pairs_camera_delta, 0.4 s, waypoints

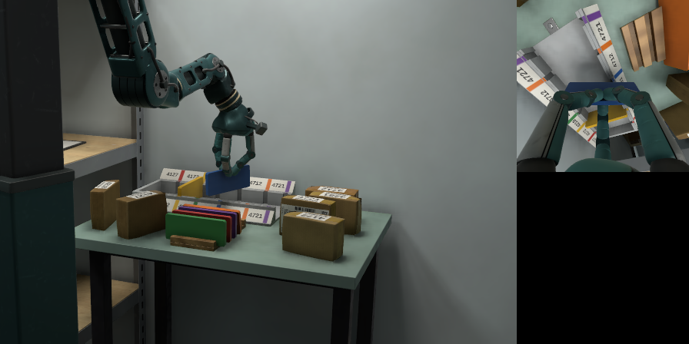R -66 -3 1601, -8 96 26, -96 -1 -27, 6, tips 0 -8 148, 7 4 149, -14 8 152. Base. Camera 455, 2 -98 -22

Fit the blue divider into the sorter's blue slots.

position x=+6 y=-4 z=+41 rotation rx=+0.9 ry=-20.4 rz=-4.4 grip=-6 thumb thumb_x=+0 thumb_y=+8 thumb_z=-4 index index_x=-13 index_y=-7 index_z=-9 middle middle_x=+21 middle_y=-12 middle_z=-13 | base forward=+0 left=+0 turn_left=+0.0
